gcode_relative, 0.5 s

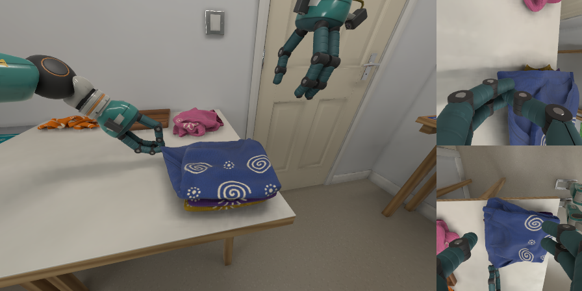R 494 -232 1022, 9 18 -98, -100 0 -9, 79, tips 0 -48 146, 12 47 147, -12 47 147. L 589 57 861, 15 -66 -74, -6 -75 66, 0, tips 0 0 141, 12 -2 143, -12 -7 145. Base. Head -12 30. Camera 197 -19 1069, 85 -18 -50, -21 -98 0

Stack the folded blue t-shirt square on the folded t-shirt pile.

T1 G91 G1 X0.0 Y0.0 Z0.0 A0.0 B0.0 C0.0 S79.1
T2 G91 G1 X2.3 Y-10.7 Z12.7 A9.9 B-0.8 C0.7 S0.0
